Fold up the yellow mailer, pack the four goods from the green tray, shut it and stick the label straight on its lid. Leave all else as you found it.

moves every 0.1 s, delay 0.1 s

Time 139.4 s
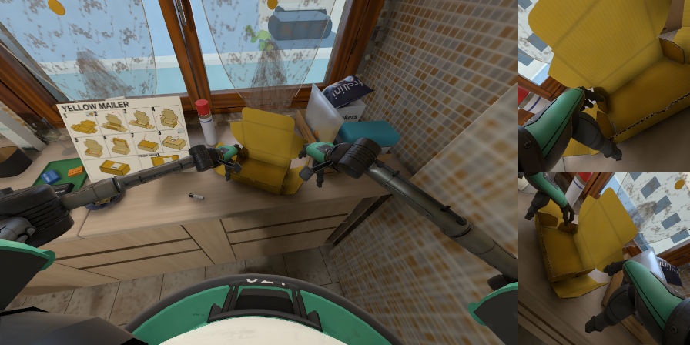C551 R543606341509598517470486594096t515488623i524606624m506606625r490540566l479539559e607578253 L475633367506598517463518409096t515511623i521398626m504379619r488397622l473401605e400570283 E503550

Lt500488503i500504501m500511503
Lt500490503i500503501m500514506
Li500503501r500502500l500501501
hold
Li500502500
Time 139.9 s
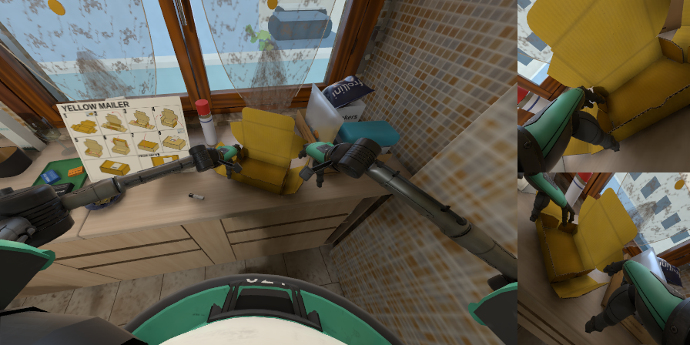C551 R543606341509598517470486594096t515488623i524606624m506606625r490540566l479539559e607578253 L475634367506598517463518409092t515499626i521404627m503378619r488399622l472399604e400570284 E503550

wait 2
Lt500499500m501515505
hold
Lt500499500
Lt500499500i500499500r500498500l500497499
hold
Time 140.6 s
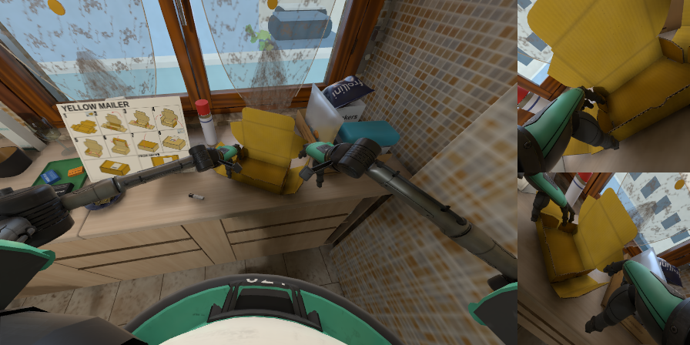C551 R543606341509598517470486594096t515488623i524606624m506606625r490540566l479539559e607578253 L475634367506598517463518409090t515497627i521405627m504378619r488399622l472400605e400570283 E503550

Lm500515505
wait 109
R500501502500501500500t500502501i500498501m500499500
R503504506501506502500t500512502i500489502m500494500 L498511498t500498500i500501500m500516505
R506507509502512503500t500517502i500484502m500488500 L498510498
R508509511503515504500i500487500m500488500 Li500502500r500503500l500502501
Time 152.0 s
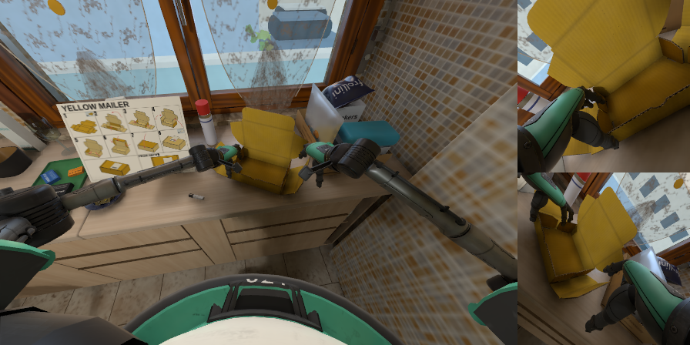C551 R543607342508598518475485596092t516494624i523599626m506603625r490540566l479539559e606580253 L475634367506598517463518409089t515496627i521405627m504379619r488397622l472398604e400570283 E503550

R508509511504516504500t499510500i500491499m500488500
R508510510504515504500t499510499i500491499m500488500 Lt500498501
R507509510503515503500t500505500i500495500m500488500e492509500 Li500501500l500501501
R508510510503516503500t500504500i500495500m500494500 Le502497505
R508509510503516503500t500504500i500496500m500495500
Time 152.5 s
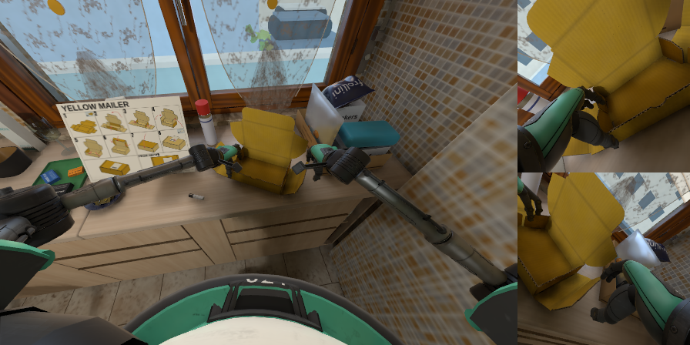C551 R548611347507597521503478598058t515511625i523584625m506583625r490540566l479539559e602585252 L475633367506598516463517409087t515496627i521407627m503379619r488400622l472400605e400569284 E503550

R508510509503515504500t500503500i500498500m500499500
R507511509503514504500t500507499i500496500m500497499r500500498l500501498
R504518506502510502500t500499500i501500500m500499500r500500501l500501500
R501524503t500504500i500497500m500497500r500500499
R500529501t500498500i500499500m500499500r500500501l500500501
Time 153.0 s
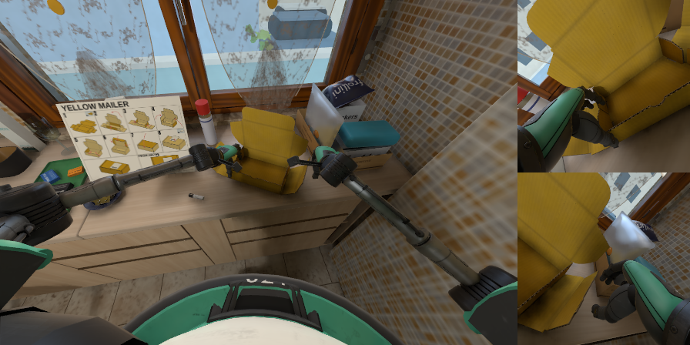C551 R551617351506597524526475593050t515515624i524580625m506580625r490540566l479539559e596590251 L475633367506598516463517409086t515495627i520408627m503379619r488400622l472401605e400569284 E503550

R500530500i500499500
R500529501i500501500
R499527500
R499518501
hold
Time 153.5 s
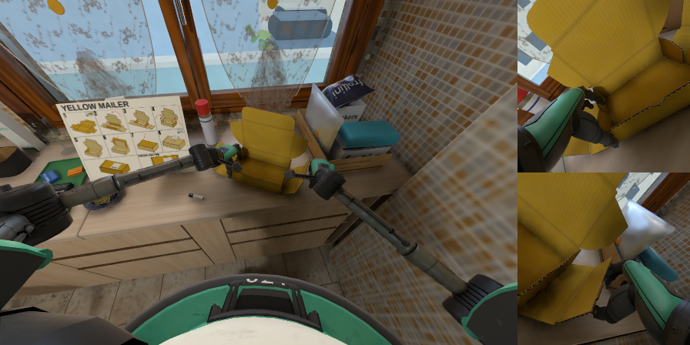C551 R551631350507597524526475593050t515514624i524579625m506579625r490540566l478539559e594592248 L475633367506599516463517409086t515495627i520408627m503379619r488400622l472401605e400569284 E503550

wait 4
R500500501
hold
hold
R494500505 L498510497
R487501508e492502510
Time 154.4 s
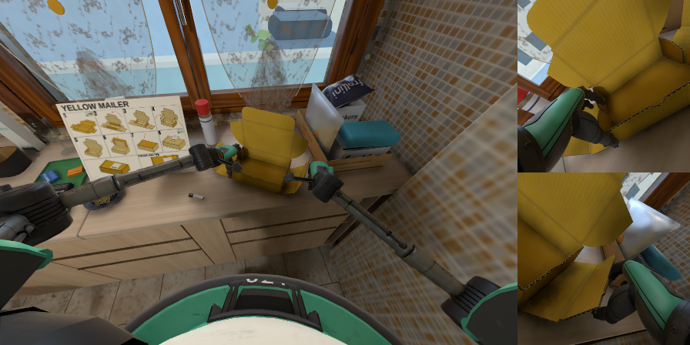C551 R550632351507597524526475593050t515514624i524579625m506579625r490540566l478539559e594592248 L475633367506599516463517409086t515495627i520408627m503379619r488400622l472401605e400569284 E503550

R481501510
R479500510501499500500
R480495509502499499500
R481489507504500499500
R481487507505500499500
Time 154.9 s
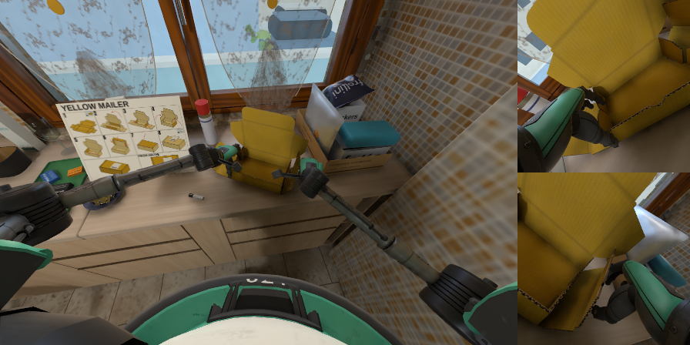C551 R541630355508596527525472593050t515514624i523579625m506579625r490540566l478539559e587594253 L475633367506599516463517409086t515495627i520408627m503379619r488400622l472401605e400569284 E503550

R480488507506500499500
R479491508506500498500
R479494507506500498500i501500500
R485497505
L499510497
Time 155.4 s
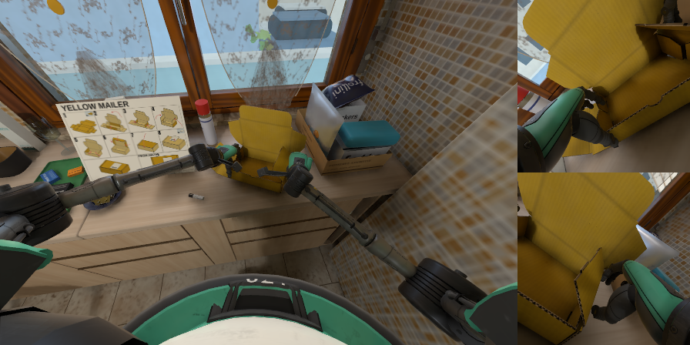C551 R533625358510593536525463589050t515514624i522579625m506579625r490540566l478539559e580596256 L475633367506599516463517409086t515495627i520408627m501379619r488400622l472401605e400569284 E503550

hold
hold
R498503503494501502500
R500504505488503503500i503500500
R501503505487505504500i504500500e492496514
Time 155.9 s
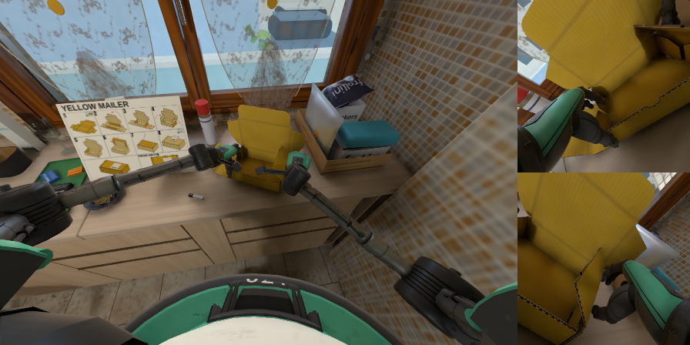C551 R533626359509595529529469591050t515514624i522578625m506579625r490540566l478539559e578596258 L475633367506599516463517409086t515495627i520408627m501379619r488400622l472401605e400569284 E503550

R500503504490506503500i504501501
R498501502498508500500
R497500500505509497500
R497500499506506497500i501502500
hold
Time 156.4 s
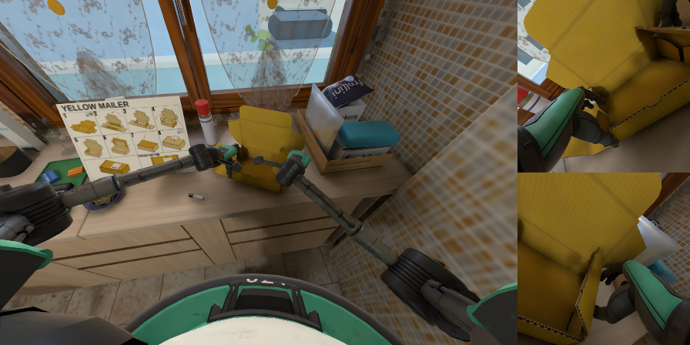C551 R533626358512596526540471587050t515514624i525579626m506579625r490540566l478539559e574597261 L475633367506599516463517409086t515495627i520408627m502379619r488400622l472401605e400569284 E503550

hold
Ri500501500
hold
R499500501503498502500
R498500501509495505500i499501499
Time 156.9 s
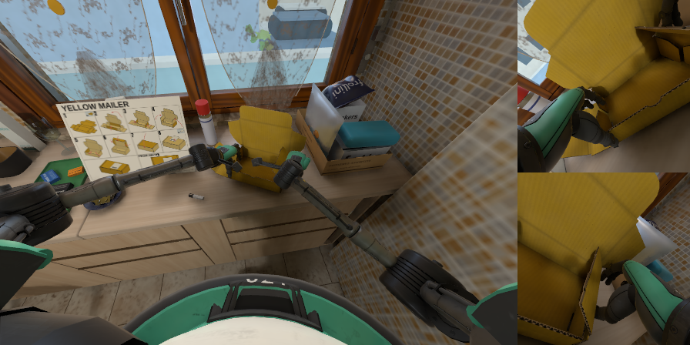C551 R532626358512595528540470587050t515514624i525579626m506579625r490540566l478539559e575597260 L475633367506599516463517409086t515494627i520408627m502379619r488400622l472401605e400569284 E503550

R497500499513492504500
R496500498513489499500
R495500498511486496500
R494500499509484495500
R494501500506483496500 L499510497
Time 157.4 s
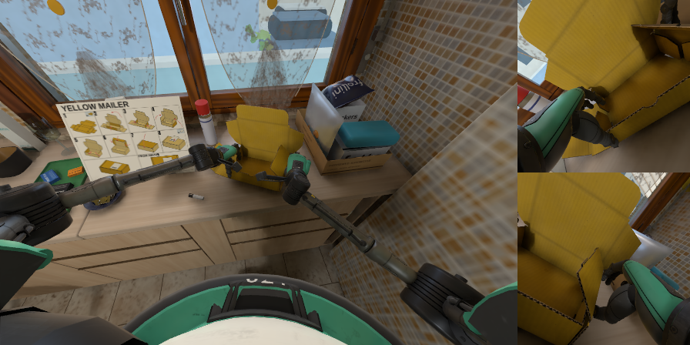C551 R531625359506588548523452585051t515514624i522581625m506579625r490540566l478539559e583596253 L475633367506599516463517409086t515495627i520408627m501379619r488400622l472401605e400569284 E503550

R493502501503481496500i502499501
R494502502500480496500e524486504
R493502503498480496500i503500501e523483508 Lm503516506
R494502504496481497500
R494501504495481497500
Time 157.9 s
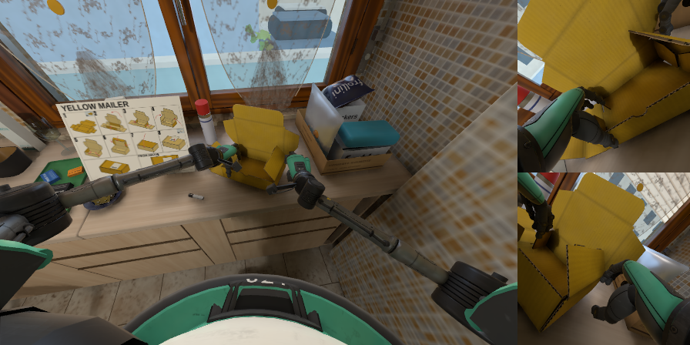C551 R529626359496587549493451587048t515514624i522575625m506579625r490540566l478539559e594590254 L475633367505599516463517409088t514496627i520408627m501378619r488400622l472401605e399569284 E503550

R494501504494481496500i504505500
R494501504492482495500i505507500
R495502505491483494500
R495503504489484494500i504508501
R493505503488484493500i504509501
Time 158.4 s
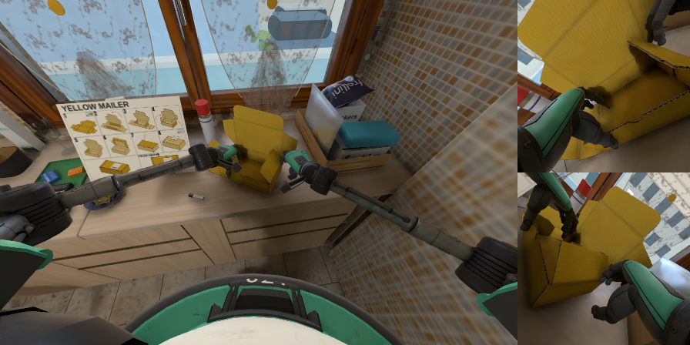C551 R526627359491593535463464586050t515514624i525578625m506579625r490540566l478539559e601579264 L475634367505599515463516408084t514495627i520408627m503386622r488400622l472401605e399569284 E503550

R495504505488485492500i503506501 Li500499500
R497502504489485492500i499501500 Lt500514497i500492499m500505501r500497500l500497499
R498501501490486492500i497497500
R498501500491486492500i497496499 Li500493498
R498501499494490494500
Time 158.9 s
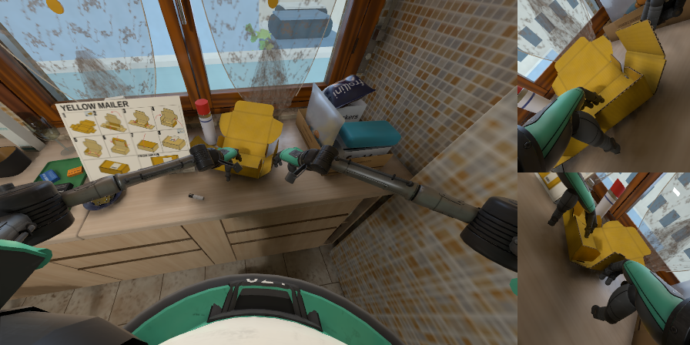C551 R525629359498599516438486578051t515514624i525581625m506579625r490540566l478539559e601567275 L475636366505599512463513408093t514507625i521400626m504398625r488397622l472400604e400569284 E503550

Ri499498500
hold
hold
R500500500500500500500 Li501495499
Lt501501500m501499500r500507501l499500500
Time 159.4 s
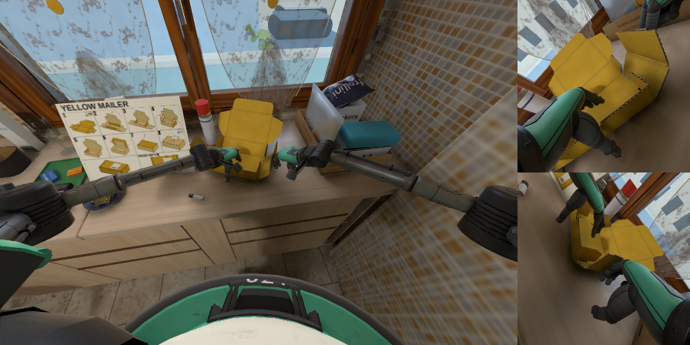C551 R524629359500599514435490575050t515514624i524579625m506579625r490540566l478539559e600566277 L475636366505599512463513408094t514509624i521401626m504398625r488397622l472400604e401569284 E503550

Lt501502499i502494498m501498500r500537494l502519505
Lt501503499i502496499m502497500r501557472l506549496
Li502497499m502497500r502552448l507560469
Lr501527455l504540452
Li501499500r500506473l501513463
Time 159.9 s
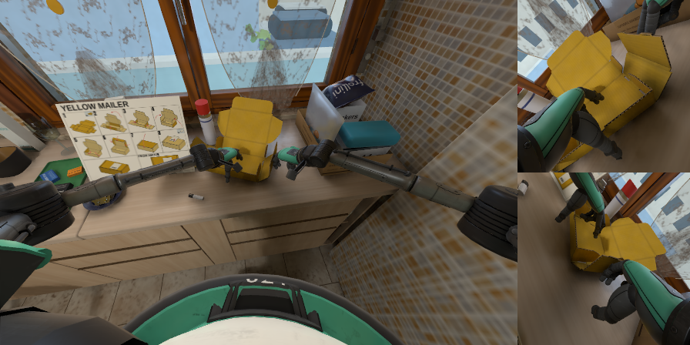C551 R524629359500599514435490575050t515514624i524579625m506579625r490540566l478539559e600566277 L475636366505599512463513408096t516511623i523395624m506394626r489460576l479462579e401569284 E503550

Lm500499500r501500491l500499482
Lr500499496l501500496
R503495499t500497500i500503500m500503500 L500500499t500492501i500504501m500503500r501500497l501500496
R511480497499499499500 L499500496501498500500t500491501i500506501m500505500
R521467495498499498500i500503500 L499500493502496499500t499492501
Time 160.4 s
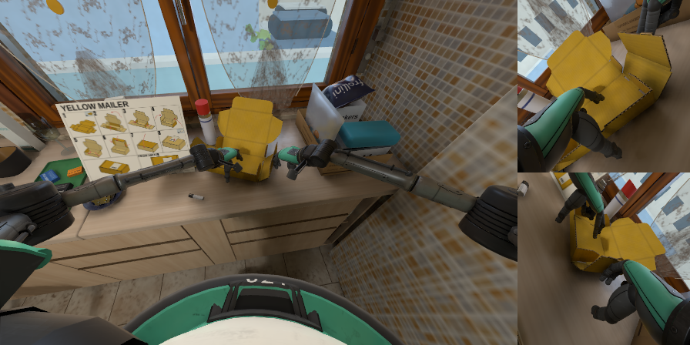C551 R526626358500599513435490575054t515512624i524581625m506581625r490540566l478539559e602564276 L475636365505599512464513408092t516505624i523400626m506397626r490460566l479461560e400569283 E503550

R529465491497498497500 L499500491502495499500t499494500i500500499m500504500
R534470488497498497500 L499500490502495499500t500494500i500497498m500504500
R538475487497498498500 L498501491502495500500i500496498m500504500
R540479486497499498500 L499500492502495500500t500494500m500505500
R542481485496499498500 Lt500494500i501496498m500505500
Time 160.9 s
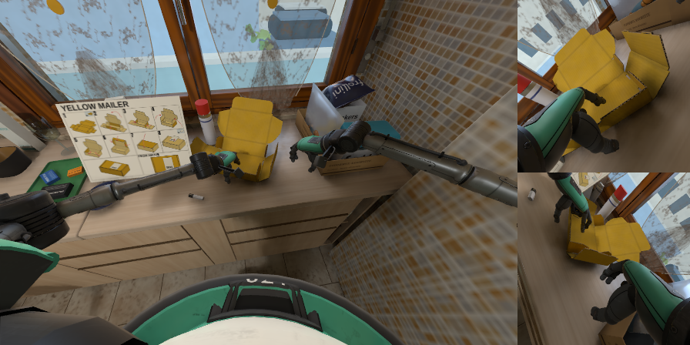C551 R543612352504599509432496573056t515511624i524582625m506582625r490540566l478539559e613554268 L474636361505599516472517405078t515497624i523405627m506403625r490460566l479461560e399571280 E503550

R537483487496498498500 Lt500494500i501491498m500505500
R522490493 Lt500495500m500505500
Lt500495500m500505500
R500500500 Lt500496500m500505500
Lt500496500m500505500
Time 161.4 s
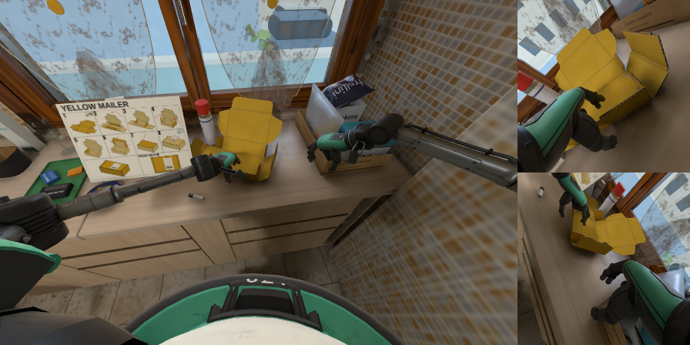C551 R553608349506600506431500572056t515511624i524582625m506582625r490540566l478539559e618550262 L474636361504599516473517405069t515489624i524398626m506411625r490460566l479461560e398572280 E503550

Lt500497500m500505500
Lt500497500m500505500
Lt500497500m500505500
Lt500497500m500505500
Lm500505500
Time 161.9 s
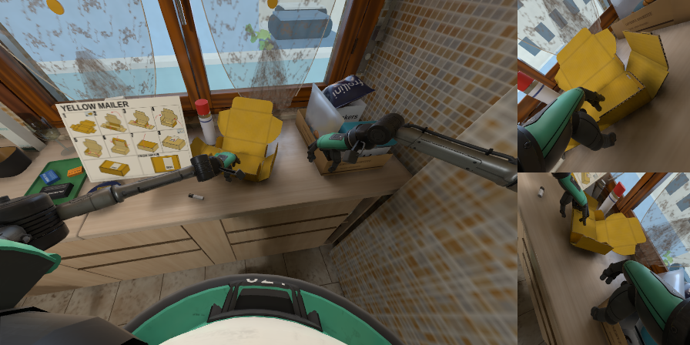C551 R553608349506600506431500572056t515511624i524582625m506582625r490540566l478539559e618550262 L474636361504599516473517405061t515485624i524398626m506418626r490460566l479461560e398572280 E503550

Lt500498500m500505499
Lt500498500m500505499
Lm500505500
Lt500498500m500504500
Lt500498500m500504500
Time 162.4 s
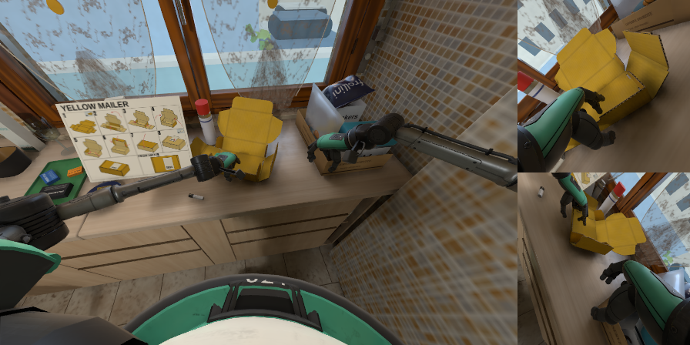C551 R553608349506600506431500572056t515511624i524582625m506582625r490540566l478539559e618550262 L474636361504599516473517405055t515482624i524398625m506426625r490460566l479461560e399572280 E503550

Lt500498500m500505500
Lt500498500
Lt500498500m500504500
Lt500498500m500504500
R500499500 Lt500498500m500504500
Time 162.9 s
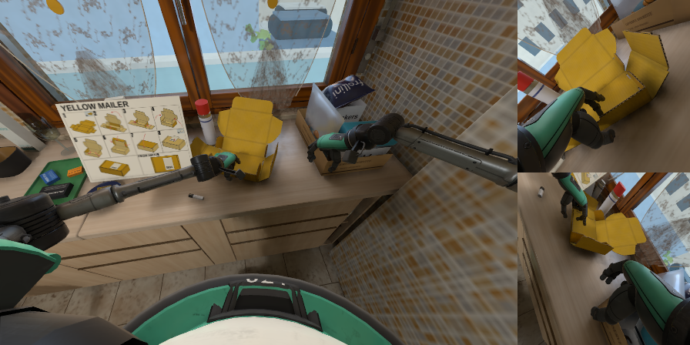C551 R553608349506600506431500572056t515511624i524582625m506582625r490540566l478539559e618550262 L474636361504599516473517405049t515480624i524398625m506432625r490460566l479461560e399572280 E503550

Lt500498500m500504500
Lt500498500m500504500
Lt500498500m500504500
Lt500498500m500504500
Lt500498500m500504500
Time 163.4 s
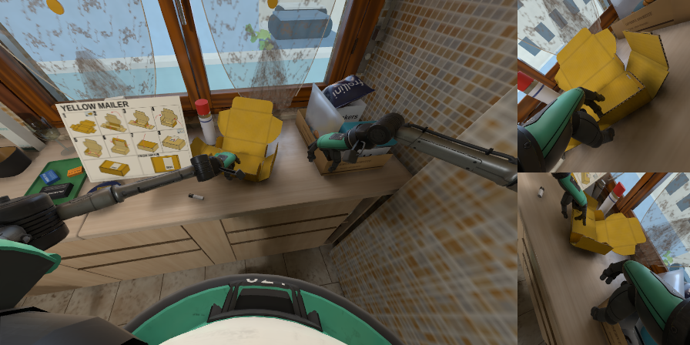C551 R553607349506600506431500572056t515511624i524582625m506582625r490540566l478539559e618550262 L474636361504599516473517405044t515477624i524398625m506438625r490460566l479461560e399572280 E503550

Lt500498500m500504500
Lt500498500m500504500
Lt500497500m500504500
Lm500505500
Lt500497500m500505500
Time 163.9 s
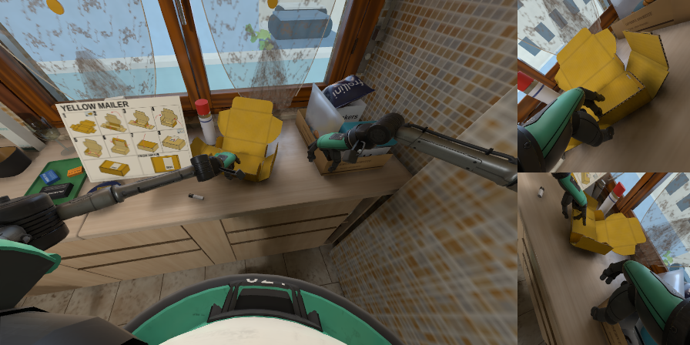C551 R553607349506600506431500572056t515511624i524582625m506582625r490540566l478539559e618550262 L474636361504599516473517405037t515474624i524398625m506444625r490460566l479461560e399572280 E503550

L498500497500502499500t500497500m500505500
L495500487500507499500
L492500478500512500500t499497500
L491500474500514500500t499497500m500500499
L491500474500515500500
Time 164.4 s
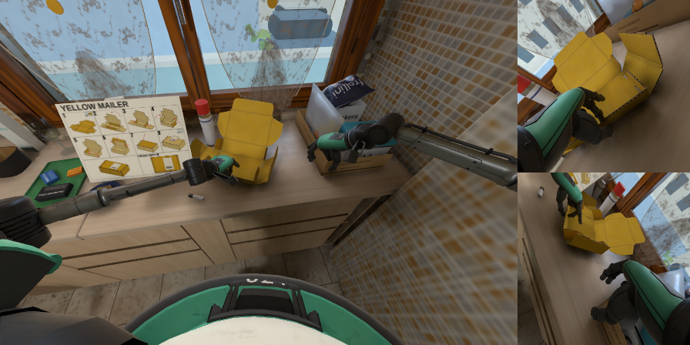C551 R553607349506600506431500572056t515511624i524582625m506582625r490540566l478539559e618550262 L472636354507598516460517410031t515470624i524398625m506449625r490460566l479461560e392568275 E503550

L491500475500515500500t500497500m500499500
L494500478500513500500
L502499485500510500500t500497500
L512500493500506500500t500497500
L522500501500502500500t500497500
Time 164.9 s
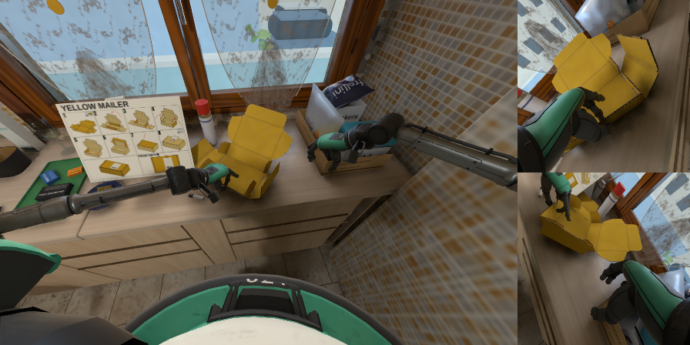C551 R553607349506600506431500572056t515511624i524582625m506582625r490540566l478539559e618550262 L471636345510598515443518420028t515466624i524398625m506447625r490460566l479461560e387563272 E503550

L528500506499498500500t500497500e517512515
L529499506499494500500t500497500e519515514
L525499503500491500500t500497500e518517509
L521500498500488500500t500499500i500499500e517519504
L518499495501486500500t502484493i499508502m500509495r500499499l500499499e517519502
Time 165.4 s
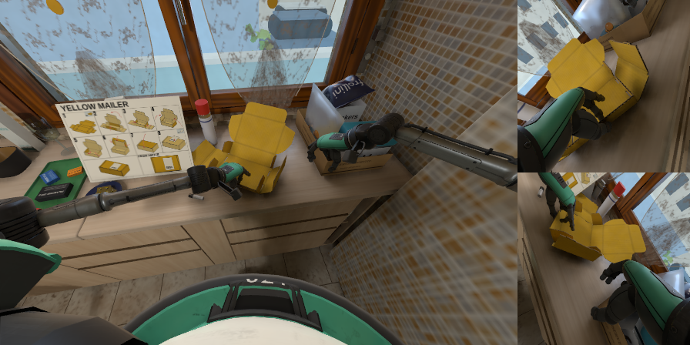C551 R553608349506600506431500572056t515511624i524582625m506582625r490540566l478539559e618550262 L484636346508599515452517414026t515463625i524398625m506447626r490460566l479461560e396571277 E503550

L517499495501485500500t504470484i499517503m499516490r500500497l500500497
L518500495500485500500t506463478i499522504m498521487l501500497
L518500496500485500500t505466480i499516502m497522486r500500497l501500497
L518500497500485500500t505469482m498524485r500500497l501499497
L517500497500485500500t505471483i499504500r500500497
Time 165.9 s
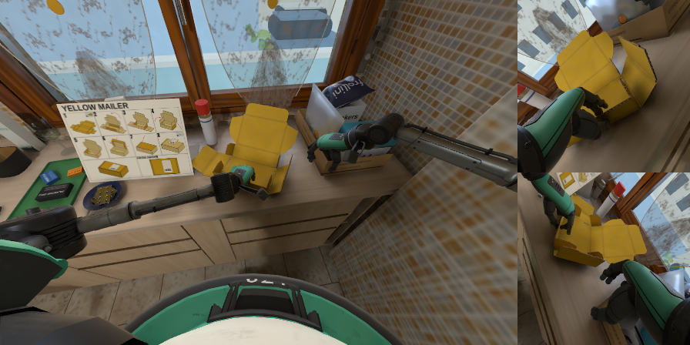C551 R553608349506600506431500572056t515511624i524582625m506582625r490540566l478539559e618550262 L492636344504598517476518405009t515457622i522420629m507445626r490460562l479461556e406581278 E503550

L517500497500485500500m497525484r500500497l500500498
L517500497500485500500i500501500r500500497l500500498
L516500498500486500500
L509500499500491500500t506471483m497526483r500499498l500499498
L503500500
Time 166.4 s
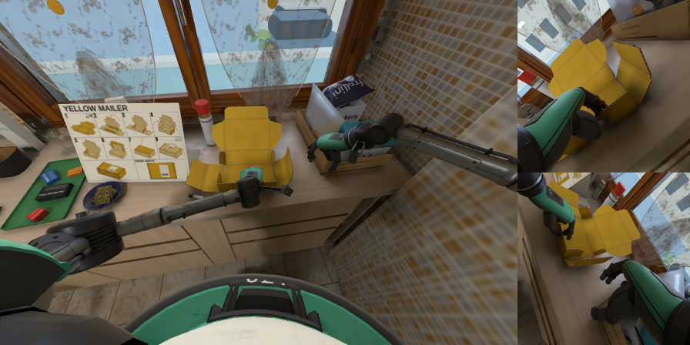C551 R553608349506600506431500572056t515511624i524582625m506582625r490540566l478539559e617550262 L500636343501598518497518402006t517455621i522422629m507445625r491460558l479460553e418587279 E503550

Lt503474485i500501500m497526484
Lr499499499l500499499
hold
hold
Lm497526483r500498499
R501500498 L500499499
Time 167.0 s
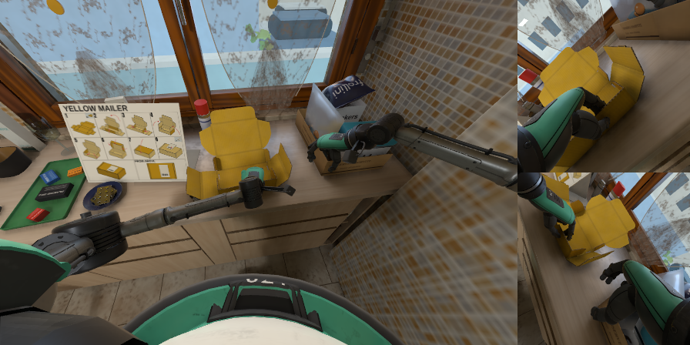C551 R553608349506600506431500572056t515511624i524582625m506582625r490540566l478539559e618550262 L500636343500598518498518402005t517455621i522423629m507446625r490458556l478459551e418587279 E503550

hold
R500499499
hold
hold
R493499506501493499500t500502500i500499500m500499500 Lt502474486
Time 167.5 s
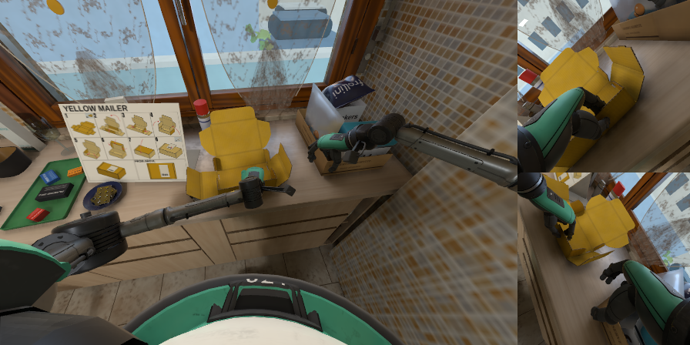C551 R553607348506600506431500572056t515511624i524582625m506582625r490540566l478539559e618550262 L500636343500598518498518402005t517455621i522423629m507446625r490457556l478459551e418587279 E503550

R487498511503485499500t500508500i500493500m500494500
R483498514503481499500t500507500m500493500
R484498514503481499500t500506500i500497500m500498500r500500499 Lm497527482
R484498515503480499500t500501500i500498500m500499500r500500501
R484498515503480498500t500503500i500495500m500496500r500500501e484501521
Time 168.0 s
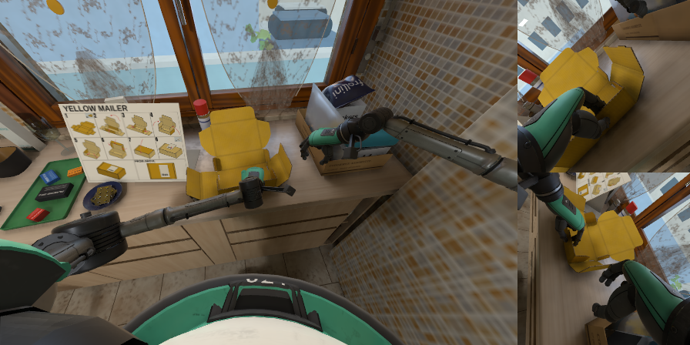C551 R546607355505599512412498548043t515518624i524576626m506577625r490540566l478539559e612553270 L500636343500598518498518402005t517455622i522423629m506446625r490457556l478459551e418587279 E503550

R484498514503481498500t500503500m500496500
R484497514503481499500t500504500m500496500
R484497514502481499500t500506499i500497499r500500499
R484498514502481499500t501513498i499493499m500494499r500500497l501500498
R483499512503480499500t500501500i500499500m500499500r500500499l501500500
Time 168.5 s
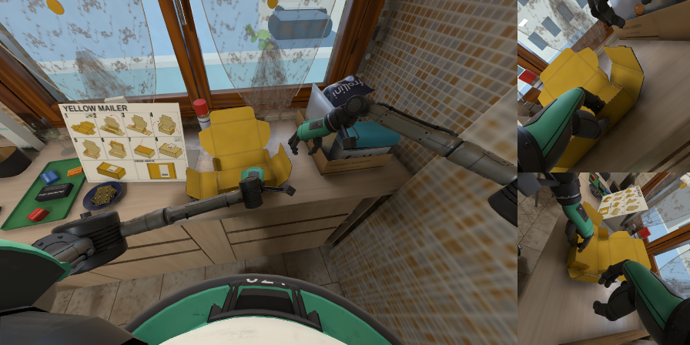C551 R538605362502598518401499516029t515526623i523569625m506571625r490540566l479539559e602554281 L500636343500598518498518402005t517455622i522423629m506446625r490457556l478459551e418587279 E503550

R482500510503482499500t500497501i500502501 Lt502475486m497528481
R480502506502488499500m500502501r500500501
R481505502l500500501
R485512498
R491518497t500499500
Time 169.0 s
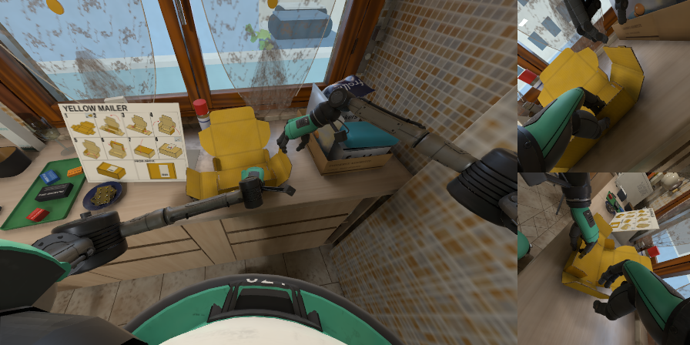C551 R529608365500598521400500498033t515523624i523571626m506571625r490540566l479539559e594556287 L500636343501598518498518402005t517455622i522423629m506446625r490457556l478459551e419587279 E503550

R496521498
R499521499
R500522500e497506499
R499521500 Lt501475487m497528480
R500513500
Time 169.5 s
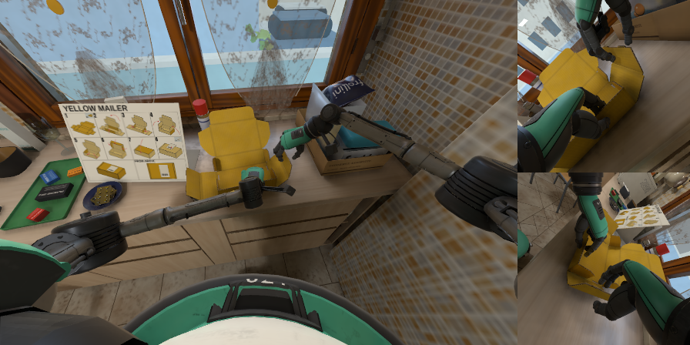C551 R527619365500598521400500498034t515522624i523571626m506571625r490540566l479539560e591560286 L500636343501598518498518402005t517455622i522423629m506446625r490457556l478459551e418587279 E503550

hold
hold
Rt500503500i500496500m500497500
Rt500505500i500494500m500495500
Rt500505500i500493500m500495500
Rt500504500i500493500m500495500
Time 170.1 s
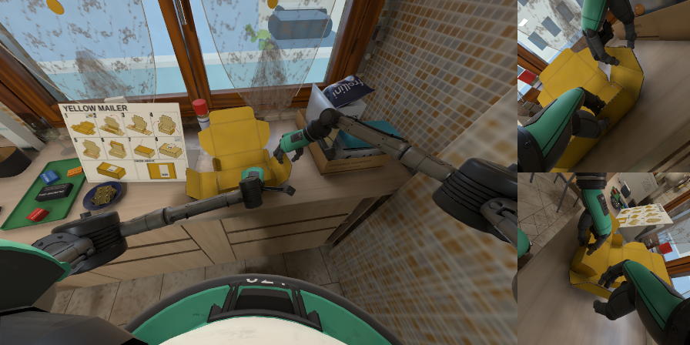C551 R527620365500598521400500498026t515526624i523567626m506568625r490540566l479539560e591560286 L500636343501598518498518402005t516455622i522423629m506446625r490457556l478459551e418587279 E503550

Rt500504500i500493500m500495500
Rt500504500i500493500m500495500
Rt500504500i500493499m500495500
Rt500504500i500493499m500495500 Lt500475486m497529479
Rt500504500i500494500m500495500
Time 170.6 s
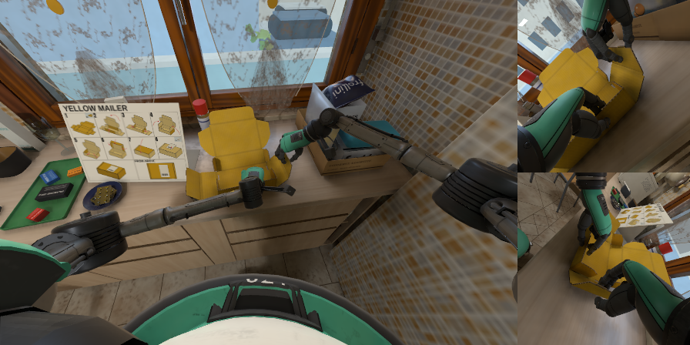C551 R527620365500598521400500498012t515531624i524556626m506561626r490540566l479539560e591560286 L500636343501598518498518402005t516455622i522423629m506446625r490457556l478459551e418587279 E503550

Rt500505500i500495500m500494500
Rt500505500m500494500
Rt500505500m500494500
Rt500501499i500498499m500499499
Rt501509497i499495498m500496497r500500499l500500499
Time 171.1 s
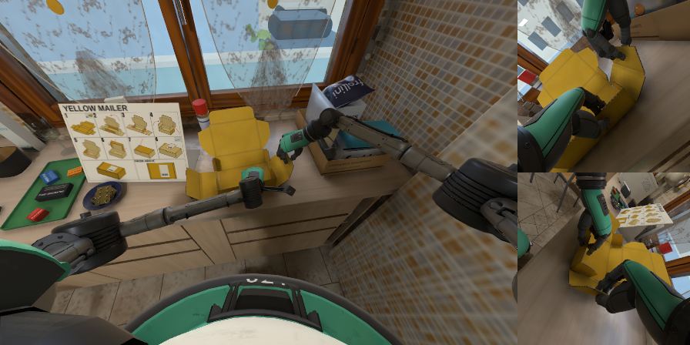C551 R527620365500598521400500498001t515536625i524551626m506554626r490540566l479539560e591560286 L500636343501598518498518402005t516455622i522423629m506447625r490457556l478459551e418587279 E503550

Rt502517493i498492497m499493495r500500497l500500497
Rt502522491i497490496m499490495 Lt500476487m497529478
Rr500500497
Rr500500497l501501498
R503500500t503520492l501501498 L502500500
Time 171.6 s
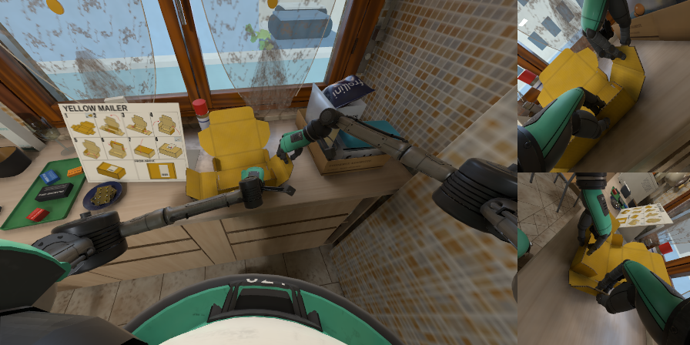C551 R527620365499598521400500498000t515538624i524549625m506553625r490540562l479540556e591560286 L500636343501598518498518402005t516455622i522423629m506447625r490457556l478459551e418587279 E503550

R509500500500501500500i497490496r500500497l501501498 L508500501500501500500
R515500499500502500500r500500497l500500498 L513499501e509499506
R517499499500503500500 L514499502500502500500
R517499498500504500500r500501497l500500498 L513499502500503500500
R516500496500505500500 L511500501499505500500
